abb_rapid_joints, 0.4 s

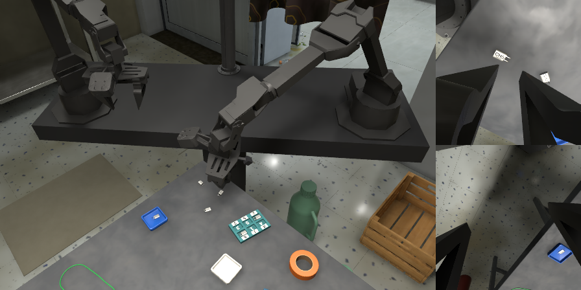R joints 53 -6 110 -1 76 48, 256 -217 190, 1 -1 -100, -9 100 -1, 66. L joints 52 36 74 5 63 -51, 376 45 57, 1 -14 -99, 98 -18 3, 19. Camera 902 135 684, -72 -13 -68, -13 99 -5
T_ROB_R: MoveAbsJ [52.9,-5.9,109.6,-0.9,76.3,47.7], vmax, fine, tool0;
T_ROB_R: g_MoveTo 66.0;
T_ROB_L: MoveAbsJ [51.6,36.4,74.5,5.1,62.6,-50.8], vmax, fine, tool0;
T_ROB_L: g_MoveTo 19.0;

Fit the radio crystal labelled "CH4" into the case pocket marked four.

T_ROB_L: MoveAbsJ [58.0,46.3,58.2,5.7,73.4,-71.2], vmax, fine, tool0;
